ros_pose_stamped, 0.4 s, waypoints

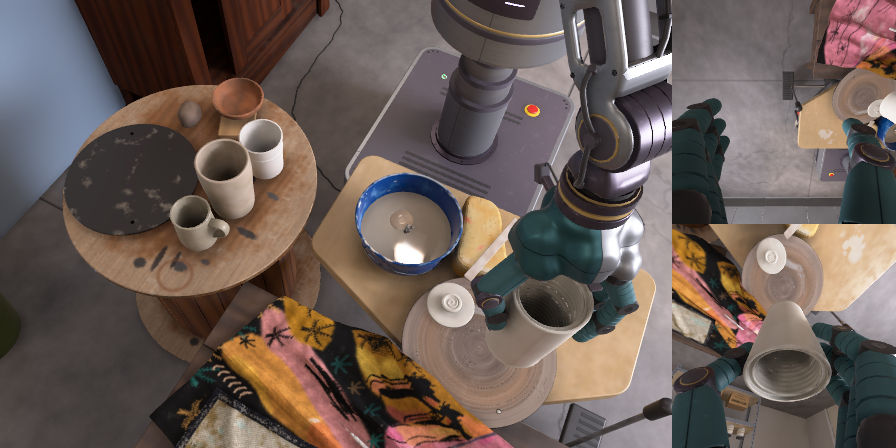R 733 278 866, 15 11 -98, -58 81 0, 99, tips 0 -61 232, 37 59 235, 0 66 235, -37 52 235. L 751 643 918, -1 0 -100, 0 -100 0, 202, tips 0 120 232, 37 -117 234, 0 -117 234, -37 -117 234. Camera 1130 149 1640, -43 -22 -87, -47 88 1
right_pose: {position: {x: 0.7327, y: 0.2779, z: 0.8663}, orientation: {x: -0.303, y: 0.948, z: 0.030, w: 0.090}}
right_gripper: {position: 0.0993}
right_thumb: {thumb_x: 0.0000, thumb_y: -0.0614, thumb_z: 0.2317}
right_index: {index_x: 0.0368, index_y: 0.0586, index_z: 0.2345}
right_middle: {middle_x: 0.0000, middle_y: 0.0662, middle_z: 0.2345}
right_ring: {ring_x: -0.0368, ring_y: 0.0525, ring_z: 0.2346}
left_pose: {position: {x: 0.7513, y: 0.6433, z: 0.9184}, orientation: {x: 1.000, y: 0.000, z: -0.003, w: 0.002}}
left_gripper: {position: 0.2017}
left_thumb: {thumb_x: 0.0000, thumb_y: 0.1195, thumb_z: 0.2318}
left_index: {index_x: 0.0368, index_y: -0.1169, index_z: 0.2345}
left_middle: {middle_x: 0.0000, middle_y: -0.1169, middle_z: 0.2345}
left_ring: {ring_x: -0.0368, ring_y: -0.1169, ring_z: 0.2345}

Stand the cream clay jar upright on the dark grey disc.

right_pose: {position: {x: 0.7272, y: 0.1362, z: 0.9119}, orientation: {x: -0.198, y: 0.976, z: 0.019, w: 0.084}}
right_gripper: {position: 0.0846}
right_thumb: {thumb_x: 0.0000, thumb_y: -0.0409, thumb_z: 0.2286}
right_index: {index_x: 0.0369, index_y: 0.0478, index_z: 0.2333}
right_middle: {middle_x: 0.0000, middle_y: 0.0543, middle_z: 0.2335}
right_ring: {ring_x: -0.0369, ring_y: 0.0420, ring_z: 0.2332}
left_pose: {position: {x: 0.7512, y: 0.6433, z: 0.9187}, orientation: {x: 1.000, y: 0.000, z: -0.001, w: 0.000}}
left_thumb: {thumb_x: 0.0000, thumb_y: 0.1196, thumb_z: 0.2318}
